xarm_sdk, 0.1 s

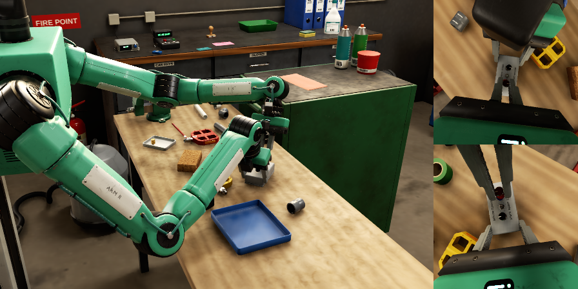R 660 -12 851, 27 33 -90, 77 -64 0, 59. L 704 37 897, -27 -31 -91, -76 65 0, 14. Base. Camera 264 -1144 1524, 21 88 -43, 97 -24 -1
right.set_servo_cartesian([660.0, -11.7, 850.8, -179.8, -25.3, 50.4])
right.set_gripper_position(459)
left.set_servo_cartesian([704.4, 36.6, 897.0, 179.9, -24.1, -130.3])
left.set_gripper_position(107)
base.move(0.0, 0.0, 0.0)

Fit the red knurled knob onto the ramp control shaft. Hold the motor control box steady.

right.set_servo_cartesian([659.9, -12.3, 848.7, -180.0, -25.2, 50.5])
right.set_gripper_position(384)
left.set_servo_cartesian([704.6, 36.2, 897.2, 179.8, -24.1, -130.2])
left.set_gripper_position(0)
base.move(0.2, -0.2, 0.0)
